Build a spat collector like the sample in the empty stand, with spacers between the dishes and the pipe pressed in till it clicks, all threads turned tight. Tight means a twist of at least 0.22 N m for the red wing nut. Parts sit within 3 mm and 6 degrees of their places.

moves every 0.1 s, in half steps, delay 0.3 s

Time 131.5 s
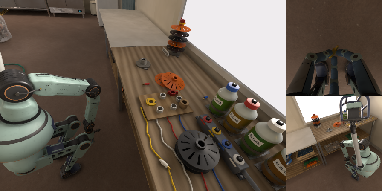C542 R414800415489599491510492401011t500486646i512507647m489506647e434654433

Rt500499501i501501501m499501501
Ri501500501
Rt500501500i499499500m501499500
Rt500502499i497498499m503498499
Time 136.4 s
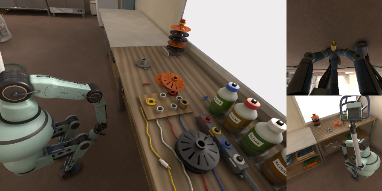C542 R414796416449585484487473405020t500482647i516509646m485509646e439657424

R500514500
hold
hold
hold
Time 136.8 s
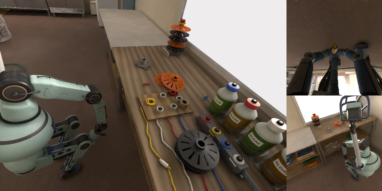C542 R414799416449585483487473405020t500482647i516509646m485509646e437661423

Rt500505500i496498500m504498500
hold
Ri496498500m504497500
Rt500503499i497498499m503498499
Rt500505498i495497498m505497498
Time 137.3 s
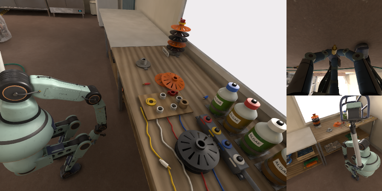C542 R414800417449585484487473405014t500486647i513508646m487508646e437661423

Rt500500499i499499500m501500500
Rt500499501m499500501
Rt500498501i501500501
Rt500498501
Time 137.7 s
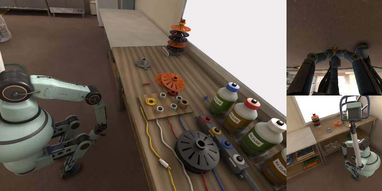C542 R414800417449585484487473405006t500489646i510506646m491505645e437661423

hold
hold
hold
Rt500501500
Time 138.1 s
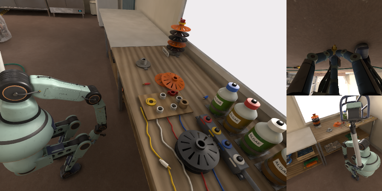C542 R414800417449585484487473405009t500487647i511507647m489506646e437661423

hold
hold
hold
R500496500
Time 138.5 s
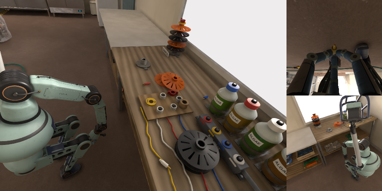C542 R414800417449585484487473405009t500487647i511507647m489506647e437661423

R500492500
R500490500
R500490500
R500488500
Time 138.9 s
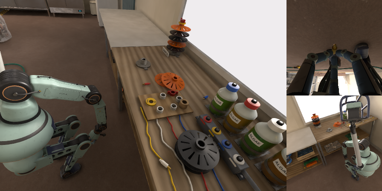C542 R414799417449585484487473405009t500488647i511507647m489506647e437660423

R500488500
R500492500
hold
hold
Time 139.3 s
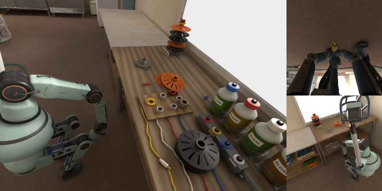C542 R414796417450585484486474405009t500488647i511507647m489506647e439657424

hold
R497510500
R494518499
R496518498
R499514498
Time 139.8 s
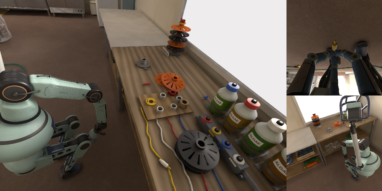C542 R414797417449585484487473405009t500488647i511507647m489506647e438658424

R500508500
R504504502
R511502504
R519500506i500499500
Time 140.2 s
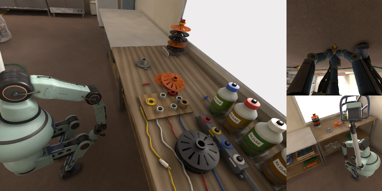C542 R413800416449585483487473405009t500488647i511507647m489506647e437661423

R525500507
R526502505
R526502505i500498500
R526500508
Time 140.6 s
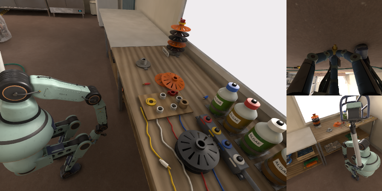C542 R417800417449585484487473405009t500488647i511507647m489506647e437661422

R526500508
R525500507
R525500507
R523500508
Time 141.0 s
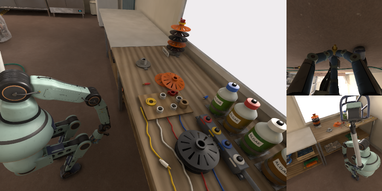C542 R423800419449585484487473405009t500488647i510507647m489506647e437663421

R519492506t500500499i501498499
R514480502t500494499i505503499m495503500
R518468504t500494500i505504500
R520464507
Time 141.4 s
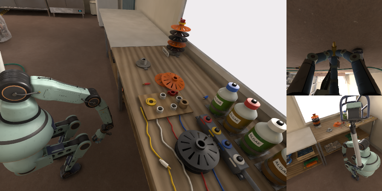C542 R428799420449585484487473405008t500488647i511505647m489506647e437663419

R514474505
R503492500500500500500
R500500500
hold
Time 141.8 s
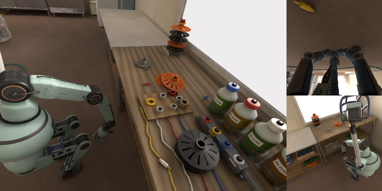C542 R431793421450585484487474404019t500482647i515509646m485509647e441656421

hold
hold
R515498507502498493500t500498500i502501500m498501500
R531498515504498485500t500493500i506504500m494504500
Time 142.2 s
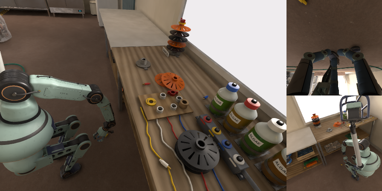C542 R431792421450585484486474404020t500482647i516509647m484509647e441656421

R544498522507496475500
R556496528511496467500
R560496530511496464500i502501500
R563496531511494464500
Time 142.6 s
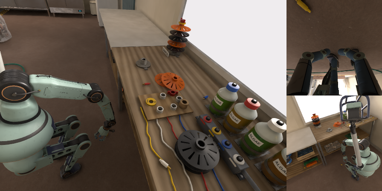C542 R438792424460590485486478404030t500476647i520512646m480511646e442653423

R563496531509494471500
R559498529506496481500
R548500524504498489500
R535500517502500496500
